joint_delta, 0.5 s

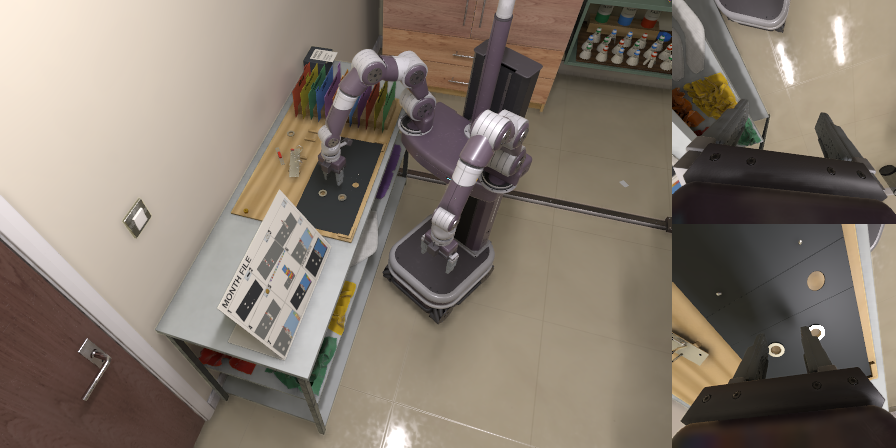R joints 18 16 40 98 0 27 -31, 390 -294 74, 0 0 -100, -22 97 0, 47. L joints 7 17 24 108 0 30 -7, 402 229 114, 0 0 -100, 0 100 0, 94. Torso joints 685. Base. Camera 1134 679 1482, -35 -47 -81, -74 67 -6

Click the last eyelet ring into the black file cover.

R676538445437459593265500 L500501500499499499501500 B500500500
